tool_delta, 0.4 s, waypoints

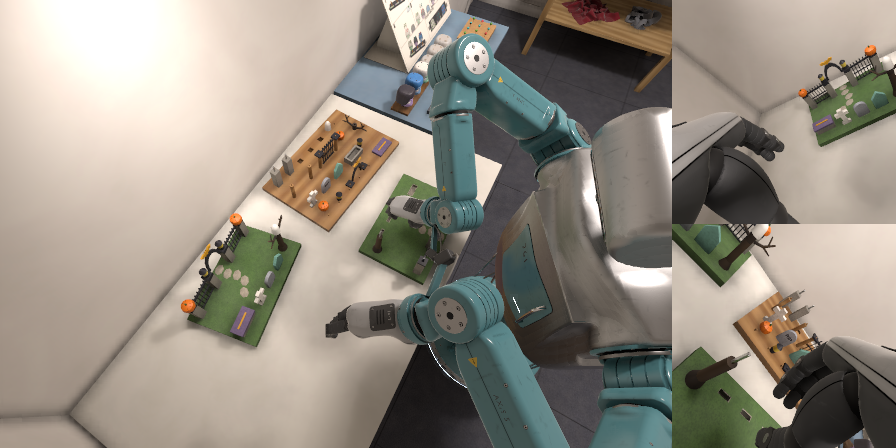R 154 791 410, 13 97 22, -81 -2 58, 32, tips 15 23 124, 21 71 125, 4 71 126. L 40 618 114, 0 100 0, 100 0 0, 96, tips 15 12 123, 21 -106 124, 4 -106 125. Base. Camera 941, -2 89 45, 100 2 0

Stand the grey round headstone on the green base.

R489664513502494500501t500499500i500500501m500500500 L500500500 B500500500
